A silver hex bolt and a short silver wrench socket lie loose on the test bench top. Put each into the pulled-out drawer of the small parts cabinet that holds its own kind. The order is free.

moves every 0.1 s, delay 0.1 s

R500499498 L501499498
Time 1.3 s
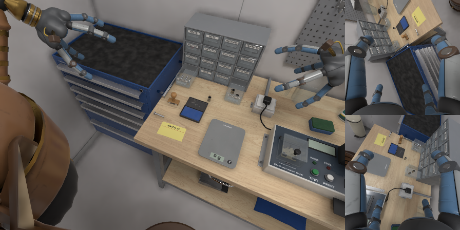C553 R610620382441573534568524569195t500390679i609500679m500609679r391500679e643620268 L429603404563573525490540409195t500610679i610500679m500390679r390500679e370626315

R498500499500501499500t500506500i494500500m500494500r506500500
R495501499501501498500t500512500i489500500m500489500r511500500
R489504500501503496500t500511500i489500500m500489500r511500500
R482506501502505493500t500508500i489500500m500489500r511500500
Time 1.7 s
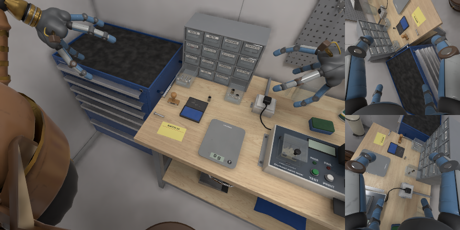C553 R607621383444575536571521567178t500401679i599500679m500599679r401500679e642622268 L429603404563573525490540409195t500610679i610500679m500390679r390500679e370626315

R476508502503507490500t500505500i489500500m500489500r511500500
R473510502503508489500t500505500i489500500m500489500r511500500
R471511503503509488500t500506500i489500500m500489500r511500500
R470512504504509488500t500507500i489500500m500489500r511500500e492506505
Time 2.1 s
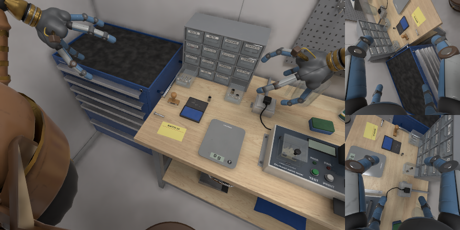C553 R596626385463581545581505558158t500409679i586500679m500586679r414500679e639626268 L429603404563573525490540409195t500610679i610500679m500390679r390500679e371626315

R471512504504509488500t500508500i489500500m500489500r511500500
R472512503504509487500t500508500i489500500m500489500r511500500
R471513504505509487500t500509500i489500500m500489500r511500500
R471513504506509488500t500509500i489500500m500489500r511500500
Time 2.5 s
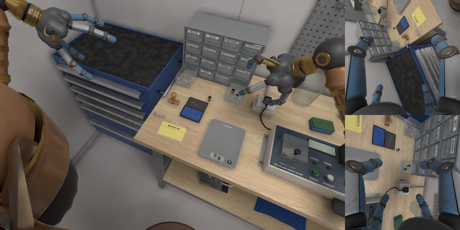C553 R584632388486583554587485546134t500419679i572500679m500572679r428500679e634629272 L429603404563573525490540409195t500610679i610500679m500390679r390500679e371626315

R472513504506508490500t500509500i488500500m500488500r512500500e485506512
R472514505505507493500t500509500i488500500m500488500r512500500e485506512
R473515505504506497500t500510500i488500500m500488500r512500500e483508510
R474516506503505500500t500511500i487500500m500487500r513500500e482509508
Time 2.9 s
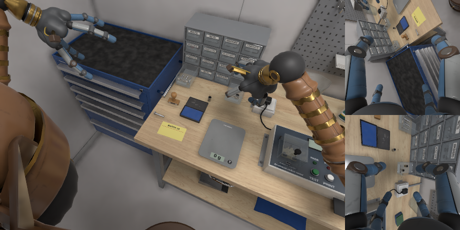C553 R572638391501580560590472534108t500431679i558500679m500558679r442500679e627632276 L429603404563573525490540409195t500610679i610500679m500390679r390500679e371625315

R475516506502504503500t500512500i487500500m500487500r513500500
R476516506501503505500t500512500i487500500m500487500r513500500
R477516507501502505500t500513500i487500500m500487500r513500500
R477517508501503505500t500513499i487500499m500487499r513500499e484509505
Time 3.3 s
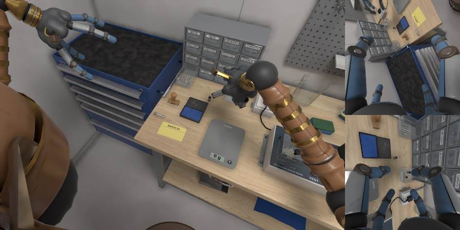C553 R561646395500579562593477529077t500446679i543500679m500543679r457500679e619637279 L429603404563573525490540409195t500610679i610500679m500390679r390500679e371626315

R479519509501503505500t500513499i486500499m500487499r514500499e485508505
R480519509501503505500t500513500i488500500m500488500r512500500e484508505
R481520510500504503500t500512500i495500500m500495500r505500500e483505508
R483521511499505500500t500512500i496500500m500496500r504500500e482500513
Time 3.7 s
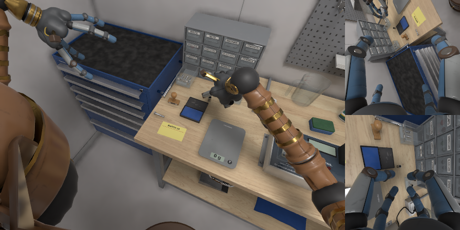C553 R551655400499579562596483523047t500463679i529500679m500529679r471500679e612640281 L429603404563573525490540409195t500610679i610500679m500390679r390500679e371625315

R486522512497506497500t500503499i493500498m500494498r507500498
R488523513496507494500t500511494i479500490m500479490r521500490
R492522513496507492500t500504500i501500500m500499500r499500500
R495520512497507491500t500507498i493500497m500493497r507500497
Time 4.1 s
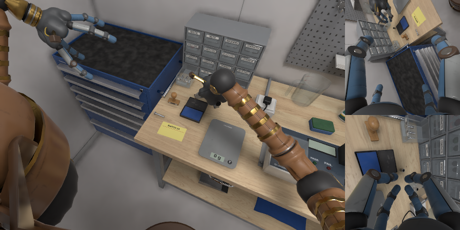C553 R546666406511582556596477515023t500474676i516500674m500517674r484500674e603638290 L429603404563573525490540409195t500610679i610500679m500390679r390500679e371626315

R499515508498505492500t500512495i486500492m500486492r514500492e485489518 L500498498
R500509504499503495500t500499502i507500503m500507503r493500503
R501504502500502497500
R501500500500501499500t500492505
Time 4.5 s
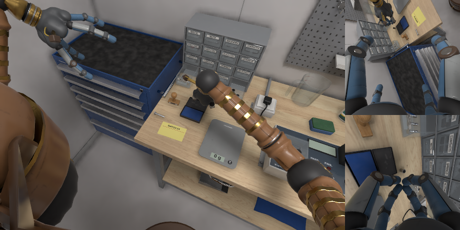C553 R546671409522582553595469510026t500476677i521500676m500521676r479500676e599635295 L429603404563573525490540409195t500610679i610500679m500390679r390500679e371625315

hold
hold
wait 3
R501498497
hold
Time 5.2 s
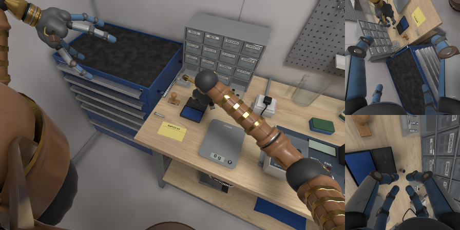C553 R546671409522582553595469509034t500473679i527500679m500527679r473500679e598635295 L429603404563573525490540409195t500610679i610500679m500390679r390500679e371625315

hold
R501500499
R501501501
R502503503499500500500
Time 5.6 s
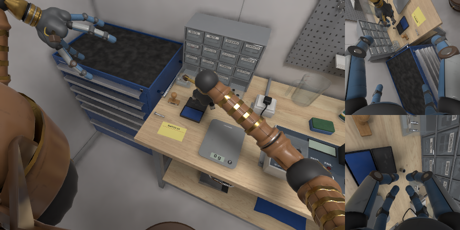C553 R546671409522582553595469509034t500473679i527500679m500527679r473500679e598635295 L429603404563573525490540409195t500610679i610500679m500390679r390500679e371625315

R504507507498500501500
R505510510497500502500
R506514513497500502500
R507517515497500502500
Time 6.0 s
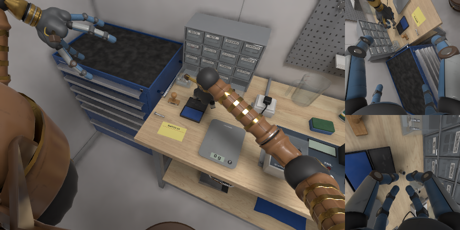C553 R548676414521585549595471511034t500473679i527500679m500527679r473500679e596633297 L429603404563573525490540409195t500610679i610500679m500390679r390500679e371625315

R506519514497500502500e493492510
R506519512497500501500
R506517509497499501500
R504516507498499502500
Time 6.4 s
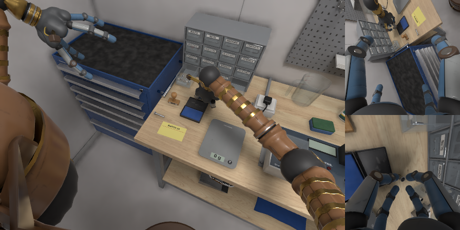C553 R551685420519588544596473512034t500473679i527500679m500527679r473500679e593630300 L429603404563573525490540409195t500610679i610500679m500390679r390500679e371625315

R503512505
R502509502500500500500 L501499498
R501505500
R501503499
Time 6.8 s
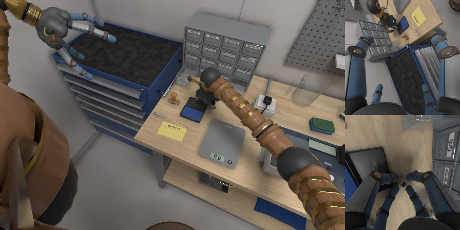C553 R551690422518588543596474513034t500473679i527500679m500527679r473500679e591631301 L429603404563573525490540409195t500610679i610500679m500390679r390500679e371625315

hold
R501500499
hold
Rr498500501
Rt500503500i498500500m500498500r501500501
Rt500505500i495500500m500495500r503500501
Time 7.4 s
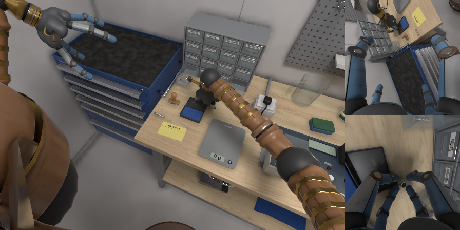C553 R552690423518588543596474513033t500473679i527500679m500526679r474500678e591631301 L429603404563573525490540409195t500610679i610500679m500390679r390500679e371625315

Rt500505500r504500501
Rt500505500i495500500m500495500r504500500
Rt500505500i495500500m500495500r505500500
Rt500505500i495500500m500495500r505500500
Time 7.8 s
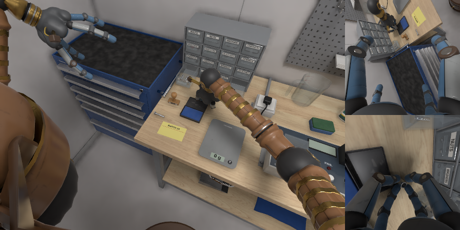C553 R552690422518588543596474513021t500480679i521500679m500521679r479500679e591631301 L429603404563573525490540409195t500610679i610500679m500390679r390500679e371625315

Rt500505500i495500500m500495500r505500500
Rt500505500i499500500m500494500r501500500
Rt500504498i494500497m500494497r506500497
Rt500510493i482500490m500483490r517500490
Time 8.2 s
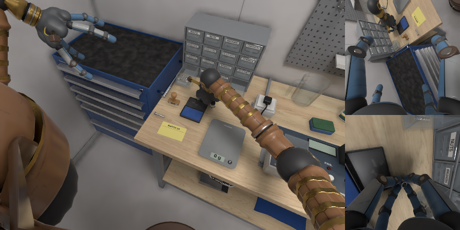C553 R552690422518588543596474513014t500484680i519500680m500518680r481500679e591631301 L429603404563573525490540409195t500610679i610500679m500390679r390500679e371625315

Rt500517488i473500483m500474482r527500483
Rt500519488i472501482m501472481r529500481
Ri474502483r528499482
hold
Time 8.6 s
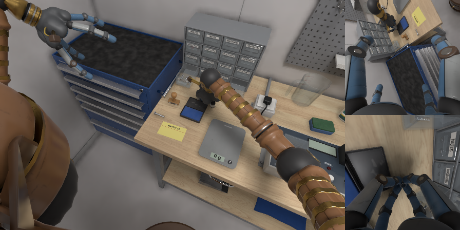C553 R552690422518588543596474513011t500485678i515499678m499516678r484501678e591631301 L429603404563573525490540409195t500610679i610500679m500390679r390500679e371625315

Rm502474482r527498482
Ri475503484r527497482
hold
hold
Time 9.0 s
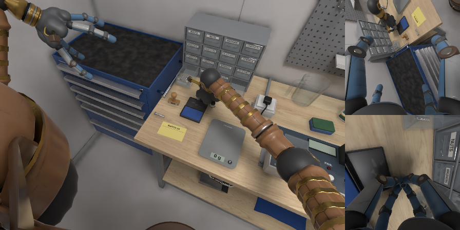C553 R552690422518588543596474513011t500485678i515499678m499515678r484501678e591631301 L429603404563573525490540409195t500610679i610500679m500390679r390500679e371625315

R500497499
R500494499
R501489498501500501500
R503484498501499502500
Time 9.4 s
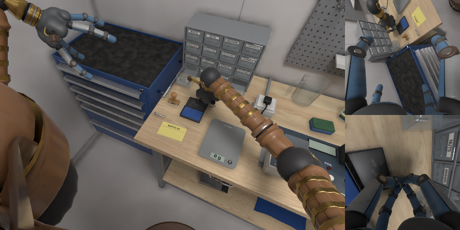C553 R552688422518588544596475512011t500485678i515499678m499515678r484501678e592631301 L429603404563573525490540409195t500610679i610500679m500390679r390500679e371625315

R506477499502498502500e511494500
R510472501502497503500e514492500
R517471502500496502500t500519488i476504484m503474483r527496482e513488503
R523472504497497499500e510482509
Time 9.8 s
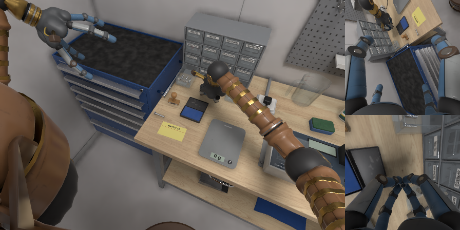C553 R556677423513588546596477516011t500485678i515499678m499515678r484501678e598628300 L429603404563573525490540409195t500610679i610500679m500390679r390500679e371626315

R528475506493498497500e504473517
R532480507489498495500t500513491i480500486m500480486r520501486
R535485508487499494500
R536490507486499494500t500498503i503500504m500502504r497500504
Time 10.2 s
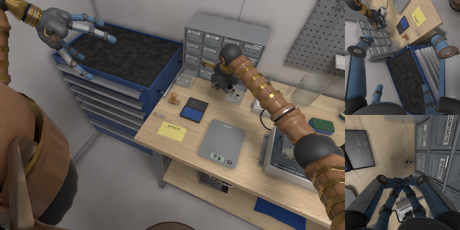C553 R570669427518593533594474523001t500490675i510500674m500510675r490500675e599616308 L429603404563573525490540409195t500610679i610500679m500390679r390500679e371626314

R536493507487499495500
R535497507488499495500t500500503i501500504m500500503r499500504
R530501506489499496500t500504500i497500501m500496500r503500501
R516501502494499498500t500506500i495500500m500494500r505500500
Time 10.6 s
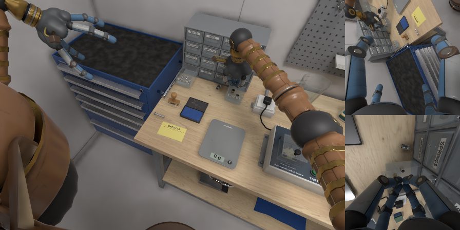C553 R585668430524596515591473530005t500487680i513500680m500512680r487500680e591601316 L429603404563573525490540409195t500610679i610500679m500390679r390500679e371626314

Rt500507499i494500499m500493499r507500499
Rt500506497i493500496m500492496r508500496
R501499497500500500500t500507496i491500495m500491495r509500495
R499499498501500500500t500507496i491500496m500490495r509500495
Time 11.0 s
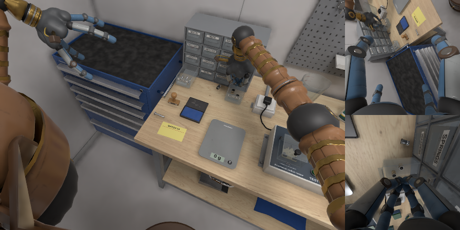C553 R586669430524596513591473531002t500489680i512500680m500511681r489500680e591601317 L429603404563573525490540409195t500610679i610500679m500390679r390500679e371626314

R495499500504501499500r509500496
R490499501507501498500
R484499502510501497500m500491495
R480500503513502495500
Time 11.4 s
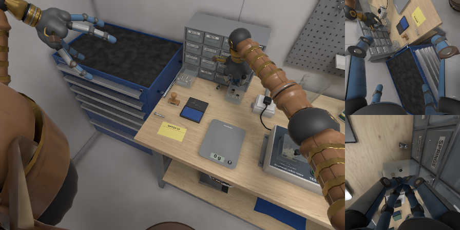C553 R582668431527594523591467527002t500489680i511500681m500511681r489500681e593605314 L429603404563573525490540409195t500610679i610500679m500390679r390500679e371626314

R476502504515503495500m501492495r508501495
R475503505516503495500t500506496
R476506505516503495500i492500496r508501496
R477510505516502495500t500506497e492515495
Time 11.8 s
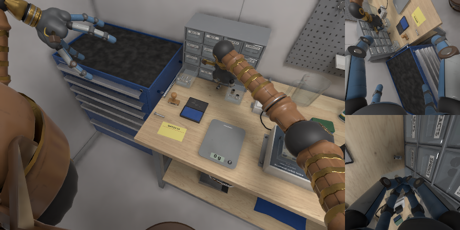C553 R571670435536584542589456513002t500489680i511500681m500511681r489500680e592614311 L429603404563573525490540409195t500610679i610500679m500390679r390500679e371626314

R479513505517502494500t500506497
R483514503516502495500i493500496r507501496
R486514502513502496500
R491512501510502497500m500492496r507500496
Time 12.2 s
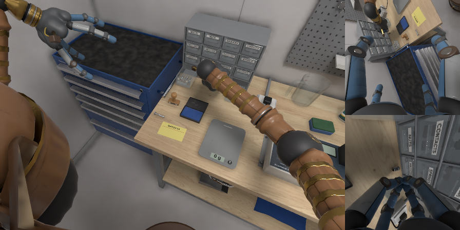C553 R564676438543569558585448499002t500489680i511500680m500511681r489500680e588622308 L429603404563573525490540409195t500610679i610500679m500390679r390500679e371626314

R494508500507501498500t500505497
R498504499504500499500
hold
hold
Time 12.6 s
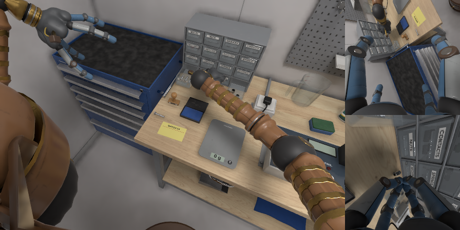C553 R562678438545564562584446495003t500489680i511500680m500511681r489500680e587624307 L429603404563573525490540409195t500610679i610500679m500390679r390500679e371626314

Ri493499496r507500496
R500499499m500493496
R501501500i494499496
R503503502500500499500t500505497i494500496m501493496
R506507506r506500496
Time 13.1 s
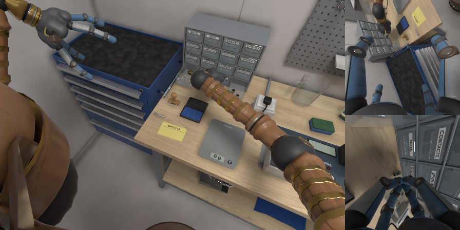C553 R562679439545564562584446495002t500489680i512500680m500511680r489500680e586624307 L429603404563573525490540409195t500610679i610500679m500390679r390500679e371626314

R508511510
R508513510
R508513509
R506511506t500504497m500494496
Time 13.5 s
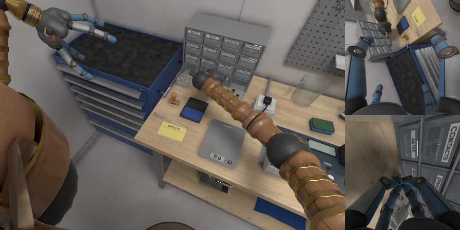C553 R566684444546564561584445495002t500489680i512500680m500511680r489500680e581623309 L429603404563573525490540409195t500610679i610500679m500390679r390500679e371626314

R504509503
R502506501
R501504499i494499497
R500503497t500509495i487499493m500486492r513500493e497497502
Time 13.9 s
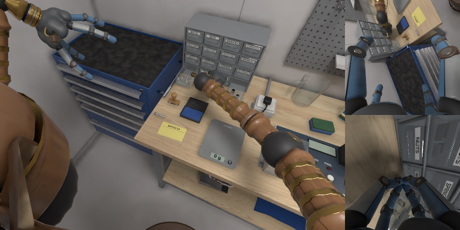C553 R567688446546564562584445495003t500489679i512500679m501511680r489501679e579622310 L429603404563573525490540409195t500610679i610500679m500390679r390500679e371626315

R499503496t500517490i476500484m500475484r523499485
R497503493t500522486i469500478m499467477r531499479
R495502490i469500478
R493502488t500521487
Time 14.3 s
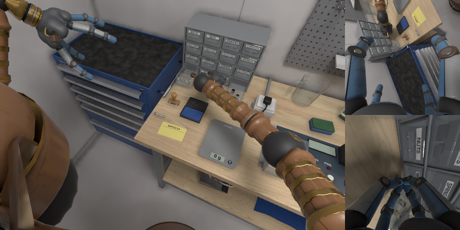C553 R566688445546564562584445495000t500491678i510500679m501511679r491502678e581623309 L429603404563573525490540409195t500610679i610500679m500390679r390500679e371626315

R491502488
R489501488t500521487i469499479m499467478r530498479
R486501488
R485502487t500522487i468500479r531498479
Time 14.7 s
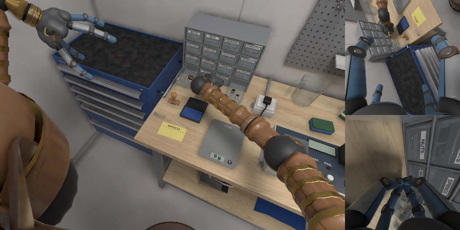C553 R562688441546564562584445495000t500492679i510500679m501511680r491502679e582626307 L429603404563573525490540409195t500610679i610500679m500390679r390500679e371626315

R484502487i468500478m499467477
R485501488t500522486e494501500
R486498490e495498502
R489498491
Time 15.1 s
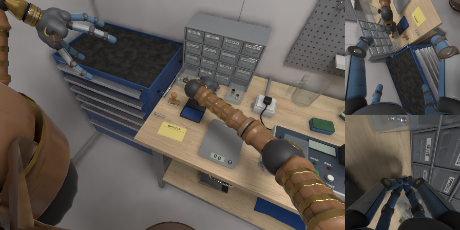C553 R555689436546564562584445495000t500491680i510500680m501510680r491501680e581627306 L429603404563573525490540409195t500610679i610500679m500390679r390500679e371626314

R493499493
R496497496499499501500t500521486i469500478m499468477r530499478
R499494498497498501500t500516489i476500484m500475483r523499484
R502490499494495501500t500510492i483501488m500481487r517500488
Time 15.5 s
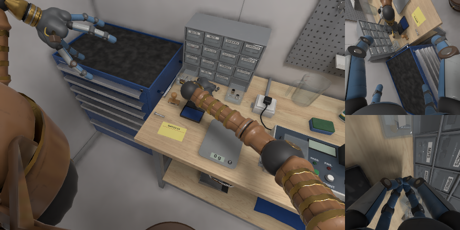C553 R552688434544565561584446496000t500491679i510500680m501511680r491501679e581627306 L429603404563573525490540409195t500610679i610500679m500390679r390500679e371626315

R502488499492492502500t500494497i501500495m501500494r498500495
R502488498489491504500t500482500i517500499m500518499r481500500
R502490498487490504500t500481501i521500500m500521500r478500501
R501491498487489504500t500484501i518500502
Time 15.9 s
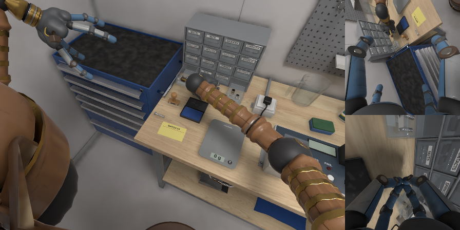C553 R552684433535575556585450514019t500480678i518500677m501518677r482501677e586624307 L429603404563573525490540409195t500610679i610500679m500390679r390500679e371626315

R502492498487489504500t500493500i509500501m500508501r491500501
R503491499486489504500t500498500m499502500
R502492498486489504500m499500500r500499500
R501491498487489504500i499500500e496477513
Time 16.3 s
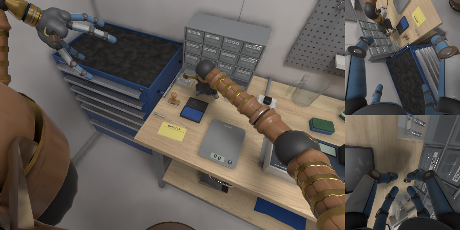C553 R552682433522587544583460538042t500469679i531500679m501531679r469501679e588617310 L429603404563573525490540409195t500610679i610500679m500390679r390500679e371626314

R502492498487489504500
R502492499487490504500t500501500
R501493498487490504500m500499500r501500500
R501493498490492503500
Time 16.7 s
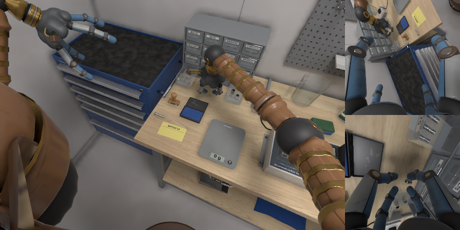C553 R552679432510595529577474559041t500470679i530500679m500531679r469500679e584608316 L429603404563573525490540409195t500610679i610500679m500390679r390500679e371626314

R501495498493495502500
R501497498496497501500
hold
hold
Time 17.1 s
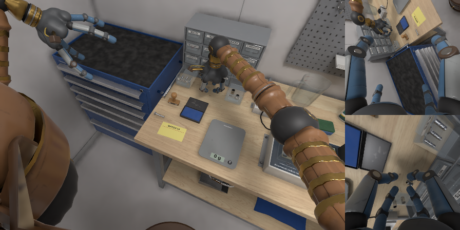C553 R552678432506598520573482566040t500470679i530500679m500530679r470500679e581605318 L429603404563573525490540409195t500610679i610500679m500390679r390500679e371626314

hold
hold
R501499498501502500500
R502499499503503500500
R505500500505505499500
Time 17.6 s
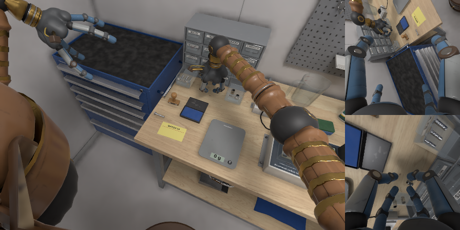C553 R552678432506598521574481565040t500470679i530500679m500530679r470500679e583606317 L429603404563573525490540409195t500610679i610500679m500390679r390500679e371626314

R506501501507507498500
R508502502510509497500
R509502503511511497500
R508503503511511498500
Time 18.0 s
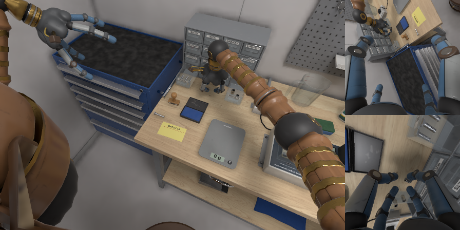C553 R555679434513594532580471552040t500470679i530500679m500530679r470500679e587611314 L429603404563573525490540409195t500610679i610500679m500390679r390500679e371626314

R508503503511511497500
R507504503511511497500
R507504504512511497500e499507497
R507505503512511497500
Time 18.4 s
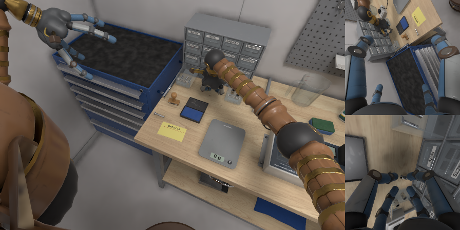C553 R559680437523587544586461532040t500470679i530500679m500530679r470500679e589616311 L429603404563573525490540409195t500610679i610500679m500390679r390500679e371626314

R507505503511511497500
R506506503511511497500
R505506504510510497500
R505507504508508497500
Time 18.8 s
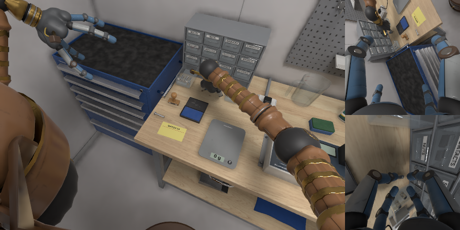C553 R562683439535578552588454510040t500470679i530500679m500530679r470500679e586620310 L429603404563573525490540409195t500610679i610500679m500390679r390500679e371626314

R505508504507506498500
R506508504505504499500
R505507503
R504506503501500499500
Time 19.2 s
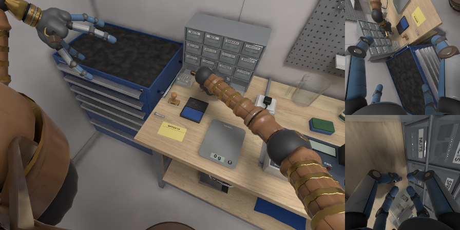C553 R565687442541572555587451498040t500470679i530500679m500530679r470500679e582621310 L429603404563573525490540409195t500610679i610500679m500390679r390500679e371626314

R504505503
R503503502
R502501500
hold
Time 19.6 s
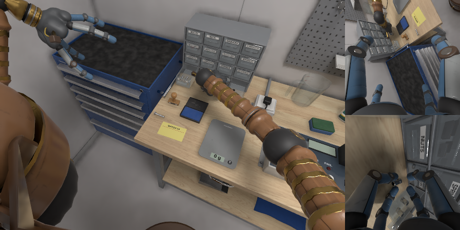C553 R566689444542572556587451498039t500471679i530500679m500530679r470500679e580620311 L429603404563573525490540409195t500610679i610500679m500390679r390500679e371626314

R501500498
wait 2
Rt500504500i496500500m500495500r505500500
R501501499
R501501499t500504500i496500500r505500500
R501500499t500504501i495500500m500495500r505500500
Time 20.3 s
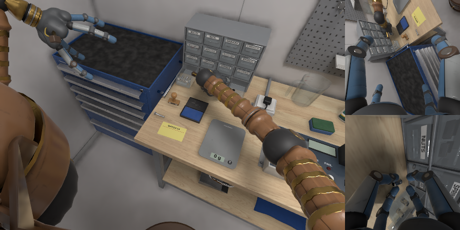C553 R566690444542572556587451498031t500475678i527500679m500526679r474501679e580620311 L429603404563573525490540409195t500610679i610500679m500390679r390500679e371626314

Rm500495500r500499500
Rt500504500i495500500m500495500
Rt500506500i495500500m500495500
Ri495500500m500495500
